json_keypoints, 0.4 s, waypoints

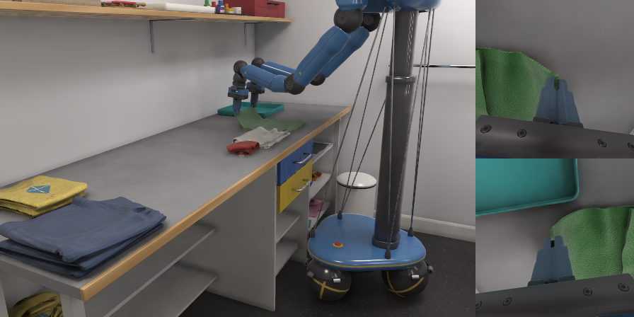R 652 -104 888, 13 0 -99, -99 -1 -13, 3. L 652 108 887, 13 0 -99, 99 -1 13, 5. Base. Camera -326 1975 1273, 44 -85 -29, -89 -46 -2
{"right": {"points": [637.0, -103.9, 1006.9, 663.8, -104.3, 889.4, 641.0, -104.5, 886.5]}, "left": {"points": [635.5, 107.7, 1005.8, 664.0, 107.7, 888.5, 639.2, 107.8, 885.2]}, "base": [0.0, 0.0, 0.000]}

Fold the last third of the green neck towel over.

{"right": {"points": [588.6, -104.3, 1051.1, 635.4, -104.5, 940.1, 614.8, -104.6, 933.5]}, "left": {"points": [588.5, 107.6, 1050.7, 634.3, 108.4, 939.3, 615.2, 108.6, 933.3]}, "base": [0.2, 0.0, 0.000]}
